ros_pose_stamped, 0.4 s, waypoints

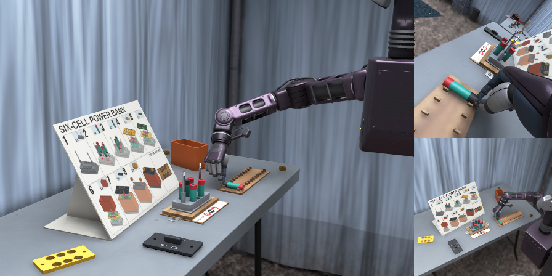R 524 -119 28, -17 2 -98, 12 99 0, 0, tips 12 34 104, 14 45 105, 6 37 57, -8 35 51, -18 34 46. Base. Camera 98 1244 505, 32 -92 -23, -94 -34 3
pose: {position: {x: 0.5244, y: -0.1185, z: 0.0283}, orientation: {x: -0.058, y: -0.995, z: -0.006, w: 0.087}}
gripper: {position: 0.0000}
thumb: {thumb_x: 0.0124, thumb_y: 0.0337, thumb_z: 0.1040}
index: {index_x: 0.0138, index_y: 0.0454, index_z: 0.1051}
middle: {middle_x: 0.0056, middle_y: 0.0366, middle_z: 0.0571}
ring: {ring_x: -0.0081, ring_y: 0.0346, ring_z: 0.0508}
little: {little_x: -0.0179, little_y: 0.0339, little_z: 0.0461}
base: {forward: 0.0000, left: 0.0000, turn_left: 0.000}

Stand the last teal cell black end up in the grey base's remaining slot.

pose: {position: {x: 0.5180, y: -0.1181, z: 0.0280}, orientation: {x: -0.058, y: -0.995, z: -0.006, w: 0.086}}
gripper: {position: 0.0159}
thumb: {thumb_x: 0.0124, thumb_y: 0.0197, thumb_z: 0.1040}
index: {index_x: 0.0128, index_y: 0.0594, index_z: 0.1051}
middle: {middle_x: 0.0056, middle_y: 0.0369, middle_z: 0.0620}
ring: {ring_x: -0.0082, ring_y: 0.0333, ring_z: 0.0557}
little: {little_x: -0.0170, little_y: 0.0326, little_z: 0.0503}
base: {forward: 0.0001, left: 0.0000, turn_left: 0.000}
